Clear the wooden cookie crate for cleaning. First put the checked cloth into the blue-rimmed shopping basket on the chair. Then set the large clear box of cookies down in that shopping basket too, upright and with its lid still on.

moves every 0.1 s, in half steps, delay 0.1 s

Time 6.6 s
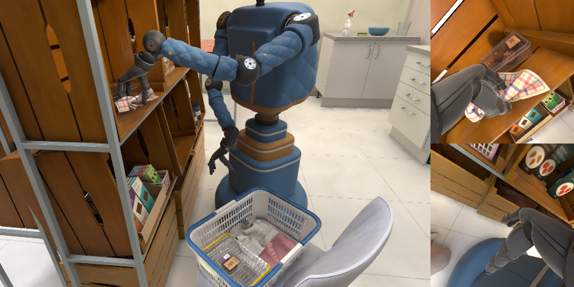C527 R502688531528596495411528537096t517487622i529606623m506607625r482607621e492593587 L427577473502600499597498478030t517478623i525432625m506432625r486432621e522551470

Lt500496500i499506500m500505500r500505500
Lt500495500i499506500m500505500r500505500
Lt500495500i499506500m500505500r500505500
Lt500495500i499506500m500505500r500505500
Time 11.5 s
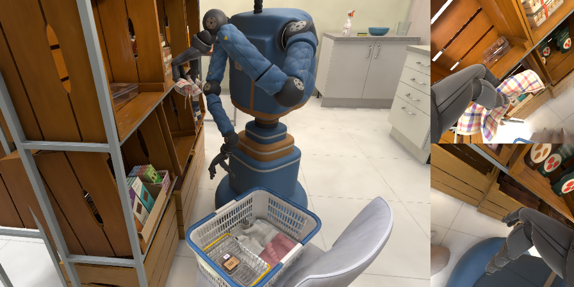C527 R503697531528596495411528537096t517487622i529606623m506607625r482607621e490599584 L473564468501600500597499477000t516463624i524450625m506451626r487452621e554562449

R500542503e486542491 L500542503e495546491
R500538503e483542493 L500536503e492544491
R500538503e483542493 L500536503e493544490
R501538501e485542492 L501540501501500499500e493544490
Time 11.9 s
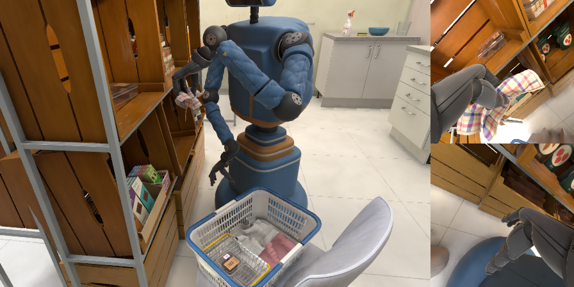C527 R503708531528596495411528537096t517487622i529606623m506607625r482607621e487608582 L473574468501600500597499477000t516463624i524450625m506451626r487452621e553573447

R500538500e485542492 L503540503e493544490
R501540501e485544492 L501538504e493544490
R501540501e483544493 L500538503e491544490
R500538500e481544493 L501536501e491544490
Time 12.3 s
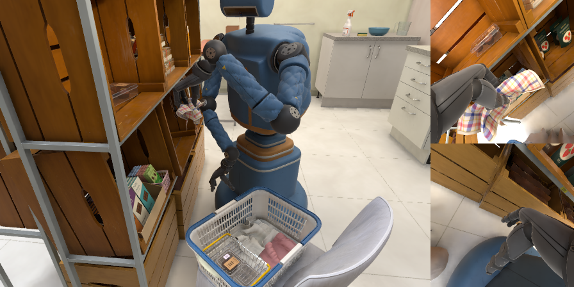C527 R503717531528596496411528537096t517487622i529606623m506607625r482607621e484618580 L473584469501600501597499477000t516463624i524450625m506451626r487452621e552583444

R499538501e482544492 L501536501e492546488
R499538501e482544492 L501538504e492544488
R500538500e484544491 L501538504e492544488
R500538500e484542491 L503538503e494544487
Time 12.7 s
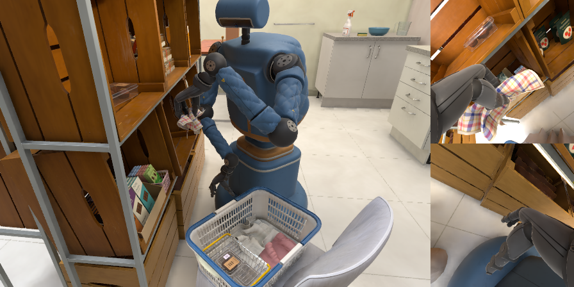C527 R503726531528596496411528537096t517487622i529606623m506607625r482607621e480628579 L473593469501600501597499477000t516463624i524450625m506451626r487452621e551592441

R500536500e482542489 L503534503e494540487
R500530500e477540489 L503526503499500501500e490536485
R497518500499500501500e475532490 L503516503e488528487
R497506500e485514492 L501504504e493512493
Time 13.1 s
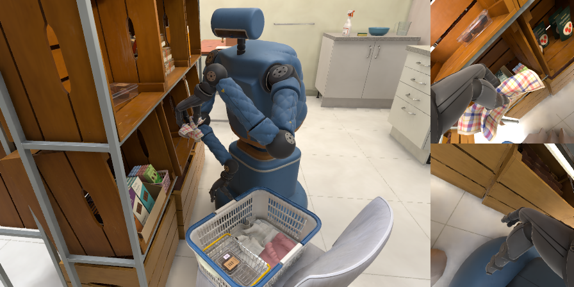C527 R503734531528596495411528537096t517487622i529606623m506607625r482607621e476637577 L473601468501600500597499478000t516463624i524450625m506451626r487452621e549601438

Re496500496
L503496503
hold
hold
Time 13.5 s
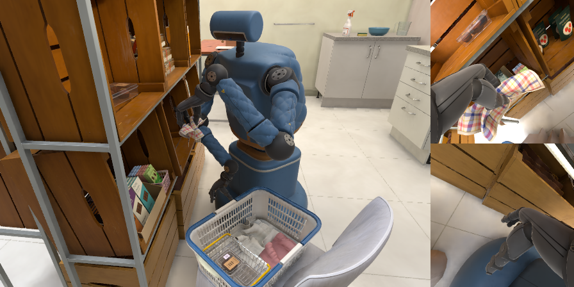C527 R502734531528596495411528537096t517487622i529606623m506607625r482607621e473639576 L474601469500600500597500477000t516463624i524450625m506451626r487452621e549602437

L500498503
hold
hold
hold
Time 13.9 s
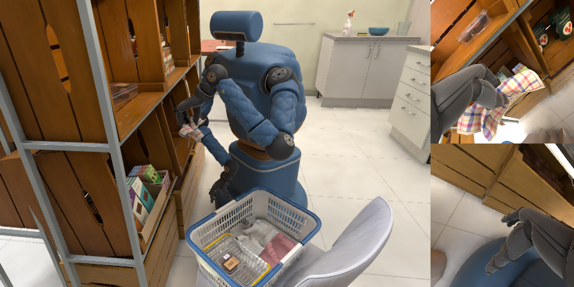C527 R502734531528596495411528537096t517487622i529606623m506607625r482607621e473639576 L474601469501600500597500477000t516463624i524450625m506451626r487452621e549602437

hold
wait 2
L500498503499500501500e509490495
Le524470484
Le530456479
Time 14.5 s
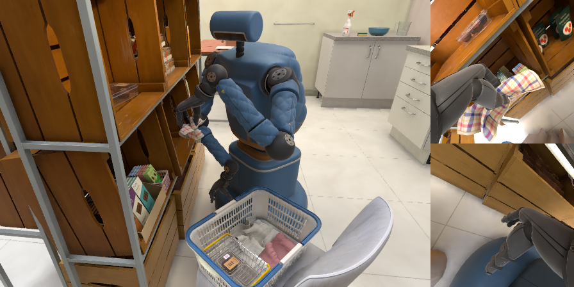C527 R502734531528596495411528537096t517487622i529606623m506607625r482607621e473639576 L473601469500600500597500477000t516463624i524450625m506451626r487452621e549601436

Le530452479
Le528452483
Le528454486
Le525456489
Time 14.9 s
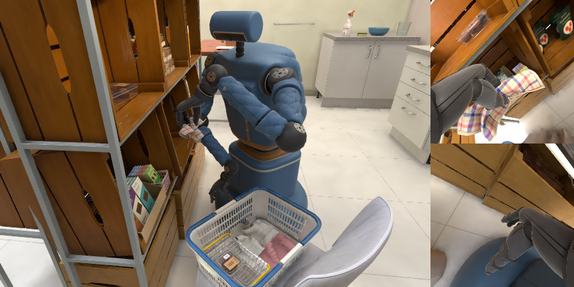C527 R502734531528596495411528537096t517487622i529606623m506607625r482607621e473639576 L473601469500600499597500477000t516463624i524450625m506451626r487452621e556591432

Le519458491
Le516462494
hold
hold
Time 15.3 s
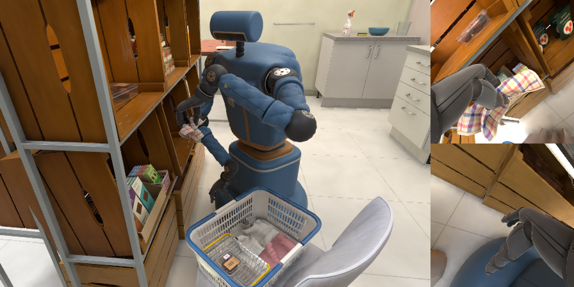C527 R502734531528596495411528537096t517487622i529606623m506607625r482607621e473639576 L473601469500600499597500477000t516463624i524450625m506451625r487452621e561581430

hold
hold
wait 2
L514504495500504500500
L531512486500510500500
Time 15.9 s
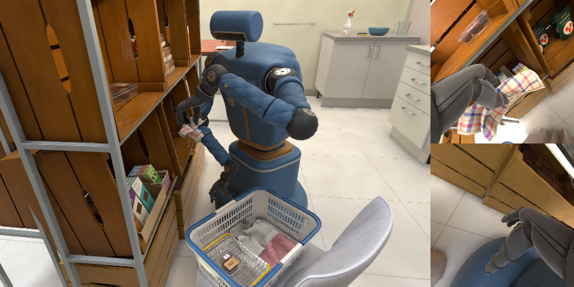C527 R502734531528596495411528537096t517487622i529606623m506607625r482607621e473639576 L473601469500600500597500477000t516463624i524450625m506451625r487452621e561580430

L551520476500516500500
L567528467500520500500
L579534462500524500500
L583536458500526500500
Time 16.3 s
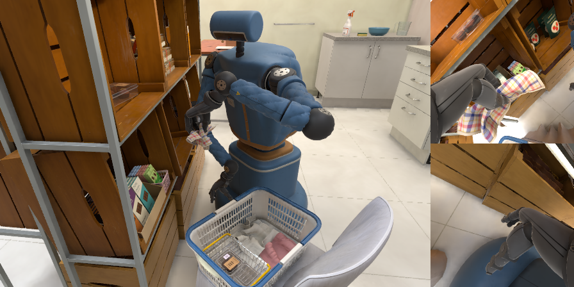C527 R502734531528596495411528537096t517487622i529606623m506607625r482607621e473639576 L484606463500600500594500467000t516463624i524450625m506451626r487452621e576580431

L585538457500526500500
L585538457500524500500
L583542458499524499500
L580548461499526499500
